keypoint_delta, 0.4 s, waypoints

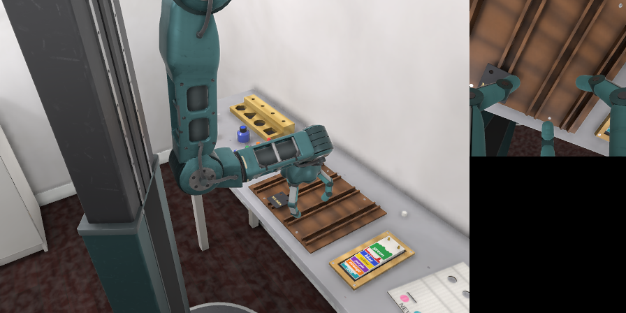R 149 694 759, 16 99 6, 48 -3 -88, 84, tips 0 -50 153, 44 25 153, -44 25 153. Base. Camera 752, -3 58 81, 100 5 0

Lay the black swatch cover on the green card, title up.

R461497552459500490463506483t500500500i500500500m500500500 B500500500
